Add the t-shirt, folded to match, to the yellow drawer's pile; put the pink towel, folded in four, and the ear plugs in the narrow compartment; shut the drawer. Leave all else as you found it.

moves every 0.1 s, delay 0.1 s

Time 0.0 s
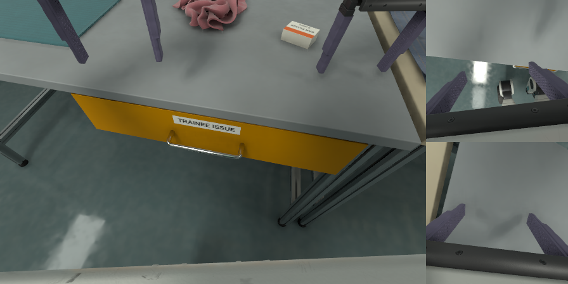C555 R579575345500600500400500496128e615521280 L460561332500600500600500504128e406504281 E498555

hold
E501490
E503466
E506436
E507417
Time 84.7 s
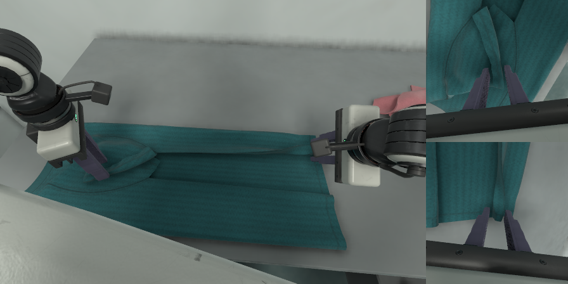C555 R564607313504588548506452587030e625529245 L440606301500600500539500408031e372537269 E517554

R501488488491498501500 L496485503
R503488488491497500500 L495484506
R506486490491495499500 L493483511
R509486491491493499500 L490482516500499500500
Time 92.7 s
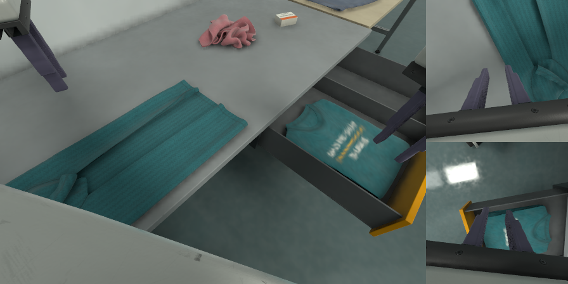C555 R584583299500600500456500590034e627518237 L421576336500600500543500410034e377532280 E517554

E505490
E511478
E513475
hold
hold
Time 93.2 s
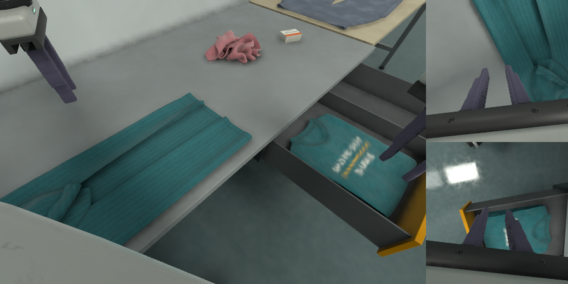C550 R587585294500600500460500592034e627519231 L425577338500600500540500408034e379534284 E520550

hold
hold
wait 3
R499500501 L501500501
R498500502500501500500 L502501501500501500500
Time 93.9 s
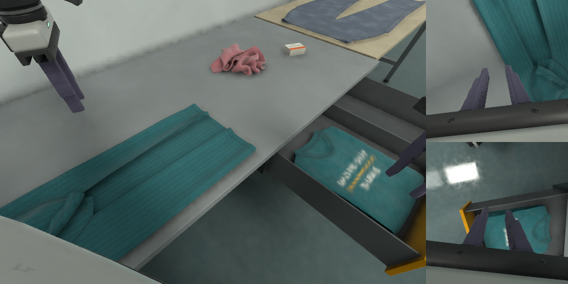C549 R587585293500600500461500592034e627520230 L427578339500600500539500408034e380534285 E520549

R494502504500503500500 L505503503500503500500
R489503507500506500500 L509504506500506500500
R483504511500509500500 L514506511500509500500
R478505515500511500500 L519508514500511500500
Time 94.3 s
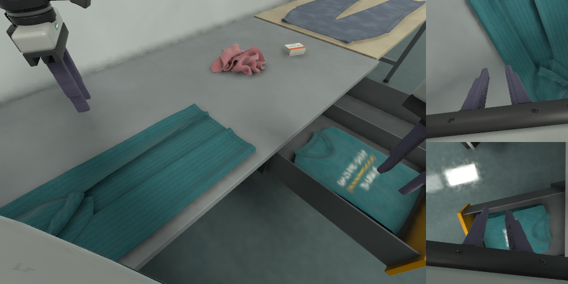C549 R583586296500600500469500595034e625519234 L431580342500600500531500405034e382534289 E520549

R473507518500513500500 L523510515500513500500
R471507520500515500500 L525511517500515500500
R470507520500516500500 L525511518500516500500
R470507520501516500500e479496525 L526511518501515500503
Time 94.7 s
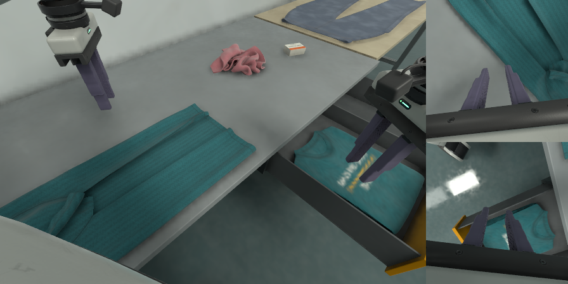C549 R570589305500600499491501600034e617519247 L441584349499600499509499400034e390534297 E520549

R470508520501515500500 L526511517501515499500
R470507520501515500500 L526511517501515499500
R470508520501515501500 L526511518501515500500
R470507520501515501503 L526510518501516500500e523498516
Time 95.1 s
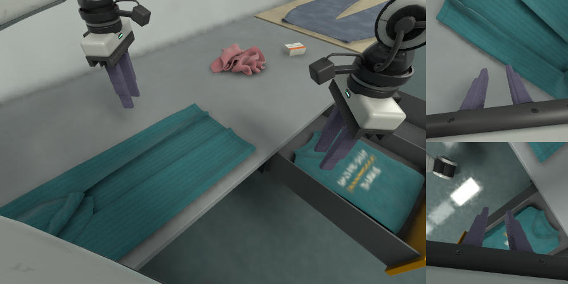C549 R557593313500600500514500599034e606518258 L453589357500600500486500401037e400535305 E520549

R470507520500515500500 L526510518500516500500
R470508520500516500500 L526511518500515500500
R470508521501516500500 L526512518501515500500
R470507521501515500500 L526511518501515499500
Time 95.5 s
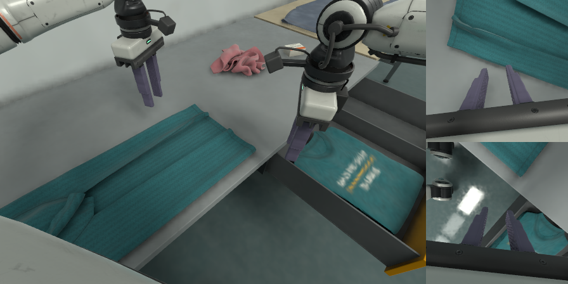C549 R544597322500600499538500593037e593520267 L464594364499600499463499407037e412536312 E520549

R470507520501515500500 L525510518501515499500
R471508520501515500500 L525511517501515500500
R474509518501514500500 L524512516501514500500
R476511516501512500500 L521513515501513500500
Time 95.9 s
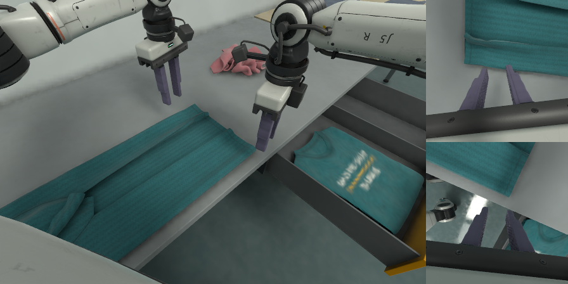C549 R531600331500600499557500582037e579524274 L475599372500600500443500418037e425538317 E520549

R481513515501510500500 L517515512501511500500
R485515513501509500500 L515517510501509500500
R489517510501507500500 L512518509501507500500
R492518508501506500500 L510518507500506500500
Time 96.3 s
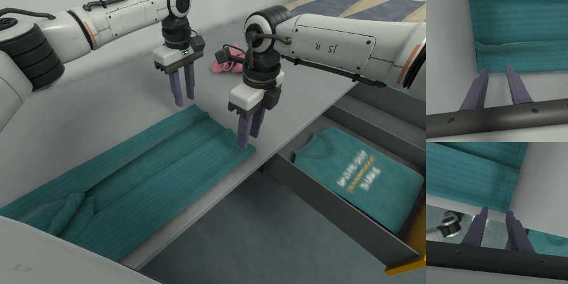C549 R524607336501600500568500573037e568529277 L482607377500600500431500427037e434541319 E520549

R494518508501505501500 L508518505500505499500
R494516507500504501500 L507516504501504500500
R496512505500504500500 L506512504501503500500
R497509503 L504508503500502500500
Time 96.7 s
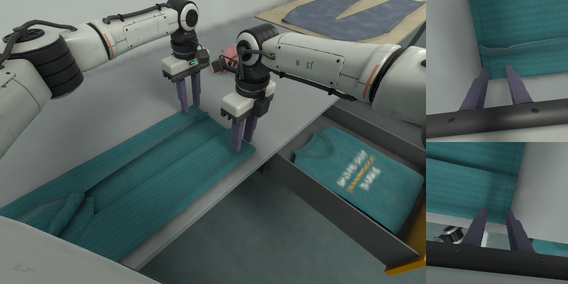C549 R521614339500600499573501568037e563534278 L485614379500600500427500432037e439544319 E520549

R499505503501501500500 L502505502500501500500
hold
L500501500
R499500500
L500500500
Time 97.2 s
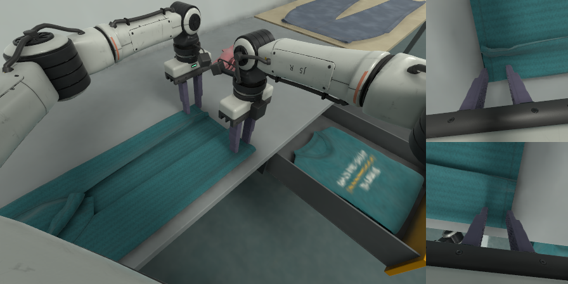C549 R521615340500600500574500567037e562535278 L486615379500600500426500433037e441545319 E520549

R500500500 L500500500500501500500
hold
hold
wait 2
L501499501
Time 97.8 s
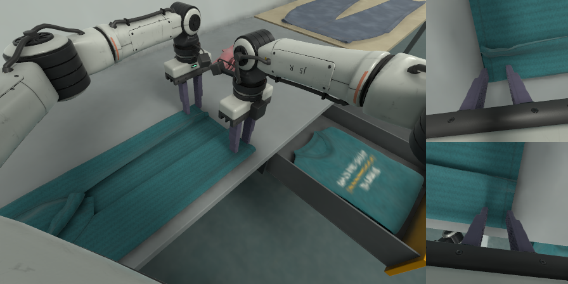C549 R521615340500600500574500567037e562535278 L486615379500600500426500433037e441545319 E520549

hold
hold
hold
R500502500 L500502500
R500504500 L500505500
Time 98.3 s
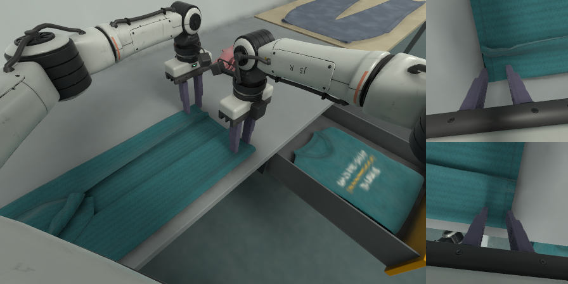C549 R521615340500600500574500567037e562535278 L486615379500600500426500433037e441545319 E520549

R500507500 L500507500
R500508500 L500508500
R500507500 L500507500
R500505500 L500505500
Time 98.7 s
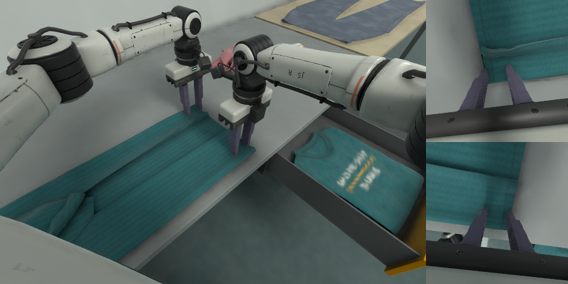C549 R521618340500600500574500567037e562537278 L486618379500600500426500433037e441546319 E520549

L500503500
hold
hold
R499503499499500500494 L499503499500500500495
R498503498499500500490 L498503499500500500490e494497499
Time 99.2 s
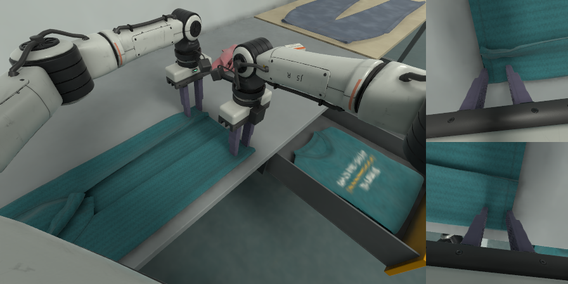C549 R521618340500600500574500567038e562537278 L486618379500600500426500433037e441546319 E520549

R497502498 L497503498
R497502497500500500490 L497502498500500500495
R498503498500500500494 L497502498
R498503498500500500490 L497502498499500500495
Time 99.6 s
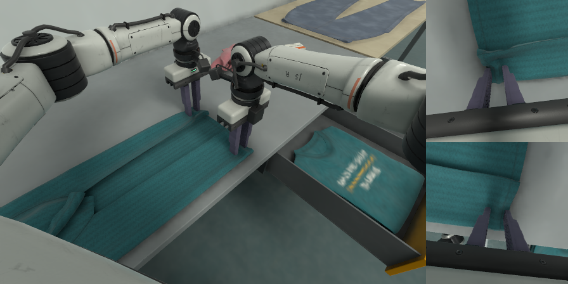C549 R520618339500600501574499567022e562537278 L485618379500600501426501433023e439545319 E520549

R498503498 L497503498
R498503497499500500494 L497503498499500500495
R497503497 L497502498
R497503498499500501496 L497502498500500501496
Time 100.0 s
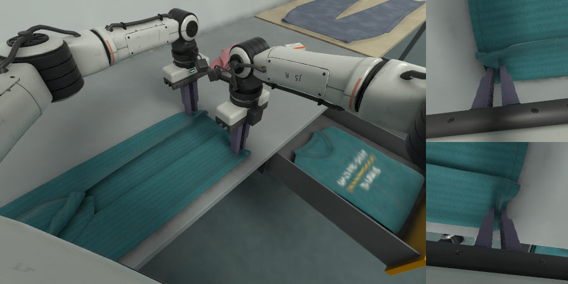C549 R519618339501600500574499567013e562537278 L484618378501600500426501433013e438545319 E520549

R497503497 L497502498
R497503497500500500495 L497503498500500500495
R497503497500500500495 L497503498
R498503498 L497503498
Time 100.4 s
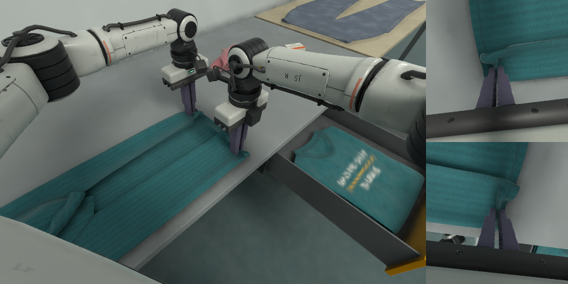C549 R518618338500600501574499567007e562536278 L483618377500600501426501433004e436545319 E520549

hold
hold
hold
R500503500
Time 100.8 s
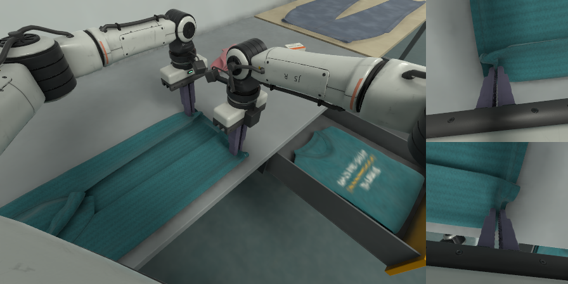C549 R518618337500600501574500567007e563536278 L483618377501600501426501433004e435545319 E520549

hold
hold
hold
hold
hold
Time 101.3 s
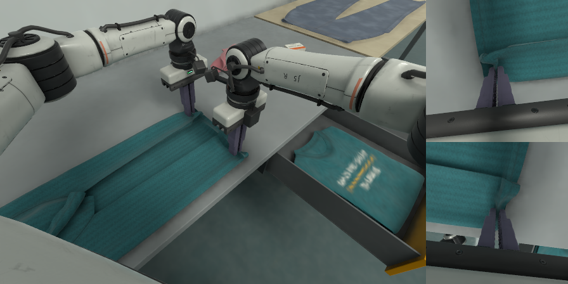C549 R518618337500600501574500567007e563536278 L483618377501600501426501433004e435545319 E520549

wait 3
L499502500
R500502499 L499501499
R499500499 L498499499
R498497498 L497497499
R497493498 L497492498
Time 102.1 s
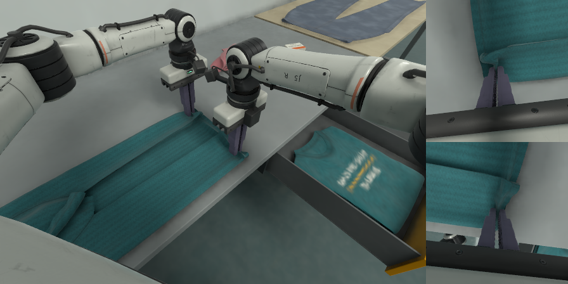C549 R518617337500600500574500567007e563535278 L483617377500600501426501433004e434545319 E520549

R497489497 L497488497
R497486497 L497485497
R496484496e500486499 L496485497
R497485497 L496485497
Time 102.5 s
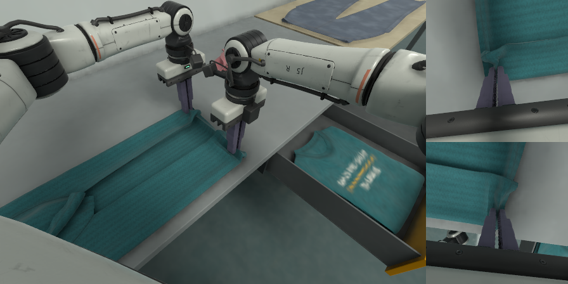C549 R516612335499600500574501567006e563532278 L481612375500600501426501433004e431542318 E520549

R497487497 L497487497
R498490498 L498491497
R498493498 L499493498
R498496498 L499496499
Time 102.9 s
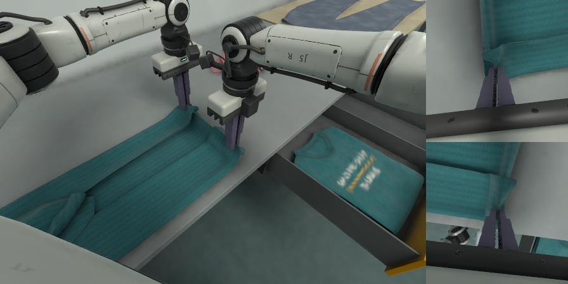C549 R515607334500600501574499567006e563529277 L480607374500600501426501433004e429540318 E520549

hold
R500500501 L500500500
hold
hold
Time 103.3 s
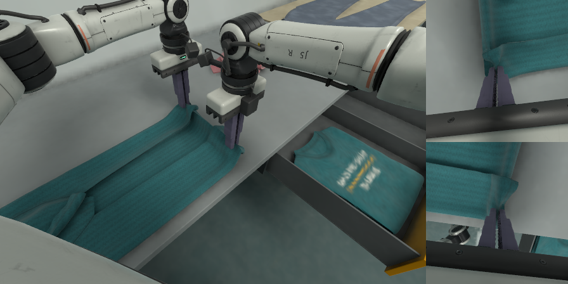C549 R514607334500600500574500567006e563529277 L480606374500600500426500433004e429540318 E520549

hold
hold
hold
hold
hold
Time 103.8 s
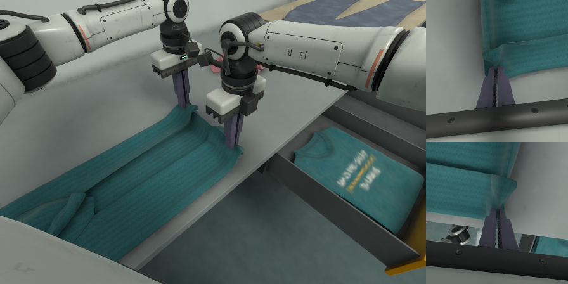C549 R514607334500600500574500567005e563529277 L480606374500600500426500433004e429540318 E520549

hold
hold
hold
hold
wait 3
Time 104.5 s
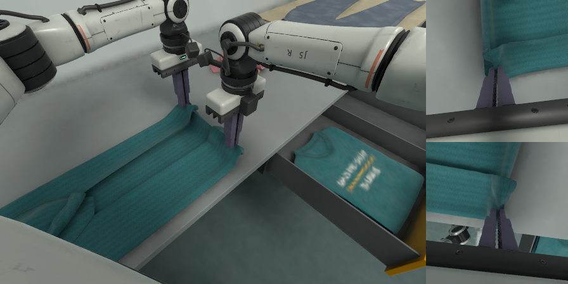C549 R514607334500600500574500567005e563529277 L480606374500600500426500433004e429540318 E520549

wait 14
R500499499
R499499499 L499499500
R497497498500501500500 L498497499
R495495496500502500500 L496496497500501500500
R492492494500503500500 L494493496500503500500
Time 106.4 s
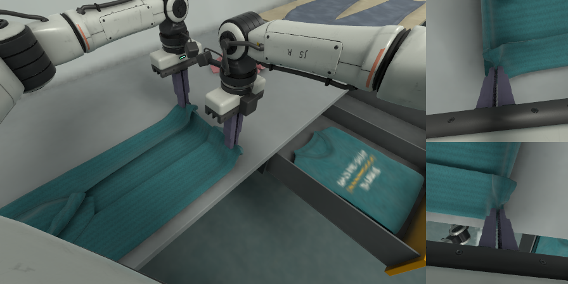C549 R514606333500600500575500567005e563528277 L479606374500600500426501433004e428540318 E520549

R489490492500503500500 L492491495499503500500
R486487490499503500500 L490489493499504500500
R485486489499504500500 L489488493500504500500
R484485488500505500500 L489487492500504500500
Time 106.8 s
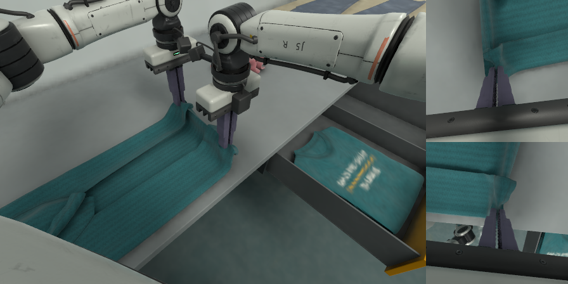C549 R508601329500600500578500563005e561524277 L475602371500600500422500437004e423538316 E520549

R485485489500505500500 L488487492499504501500
R485485489500504500500 L488487493499505501500
R485485489500504500500 L489487493500505500500
R486487489500504500500 L490488493500504500500
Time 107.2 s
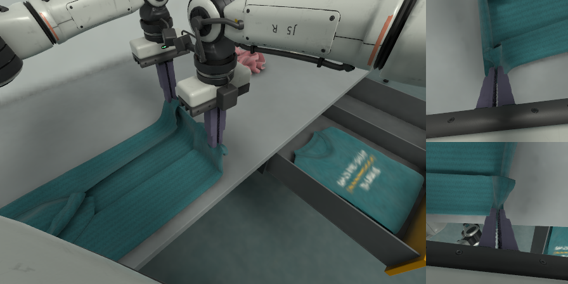C549 R502594324500600500582500558005e558520276 L470596368500600500418500443004e417536314 E520549

R488489491499503500500 L491491494500503500500
R491492494499503500500 L493494496500502500500
R494494496 L496495497500502500500
R496496497 L498496498
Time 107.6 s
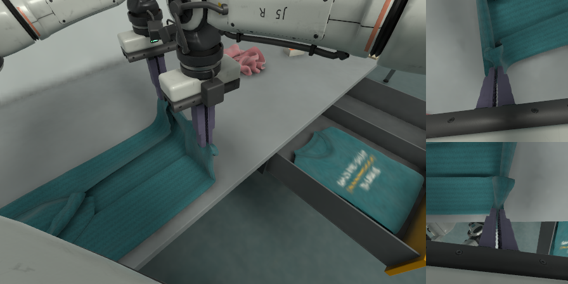C549 R497590321500600500584500554005e556517275 L467592366500600500416500446004e414535313 E520549

hold
hold
R500500500
L500500500
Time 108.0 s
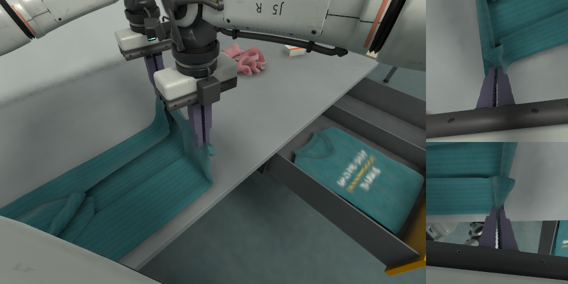C549 R496589320500600500584500554005e556517275 L467591365500600500415500447004e413535313 E520549

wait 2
B497500507
B492500520
L498499500 B486500535
R498499499 B481499548
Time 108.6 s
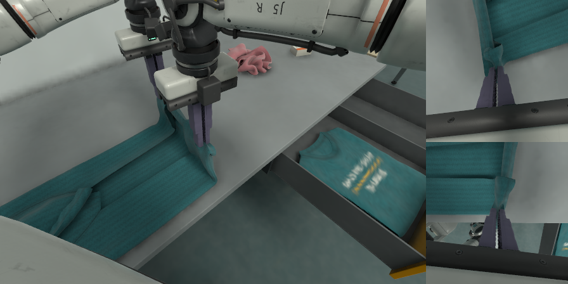C549 R496589320500600499584500554005e556517275 L466591365500600500415500447004e413535313 E520549

L498500499 B476499558
R499500500501500500500 L499500499 B473498565
B471498570
B471498573
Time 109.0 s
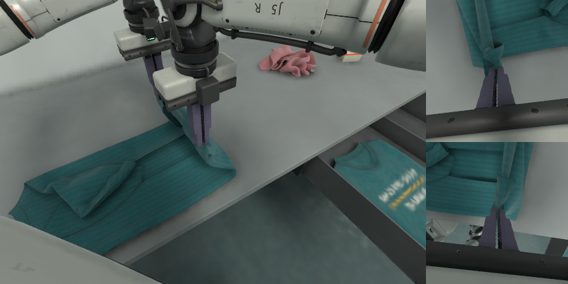C549 R496589321500600500584500553005e556517275 L466591365500600500415500447004e413535313 E520549

B471498572
B473498567
B476498560
B479499551
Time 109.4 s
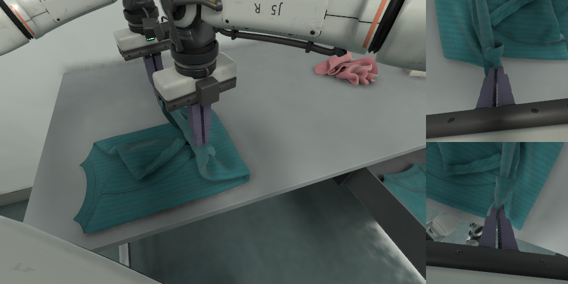C549 R496589321501600500585499553005e556517275 L466591365501600501415501447004e413535313 E520549

B484500540
B490500526
R501500500 L501500501 B495500512
R502500500 L503500501
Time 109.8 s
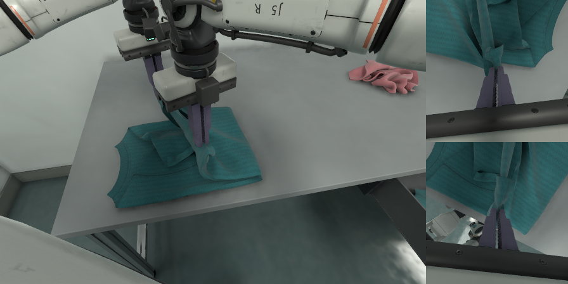C549 R496589320501600500585499553005e556517275 L466591365501600500415501447004e413535313 E520549

hold
hold
R500500500
hold
hold
